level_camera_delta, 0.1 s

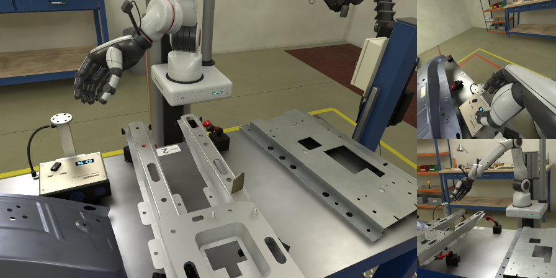R -293 403 766, -24 68 -69, -85 20 49, 68, tips 21 22 176, 30 111 178, 6 111 178, -18 113 173, -39 115 155. Camera 1373, 3 57 82, 100 -6 0

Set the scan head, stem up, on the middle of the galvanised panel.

R491503502498519499501t500499500i500501500m500500500r500500500l500500500
